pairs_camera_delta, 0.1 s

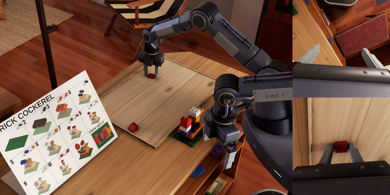R 24 -112 1807, -1 77 64, 93 23 -27, 43. L 207 154 1100, -1 77 64, 38 59 -71, 110. Base. Camera 1084, 1 -77 -64

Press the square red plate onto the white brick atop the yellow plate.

R: position x=+0 y=+1 z=+0 rotation rx=+0.0 ry=+0.0 rz=+0.1 | L: position x=+0 y=+0 z=+0 rotation rx=+0.0 ry=-0.1 rz=+0.1 | base forward=+0 left=+0 turn_left=+0.0
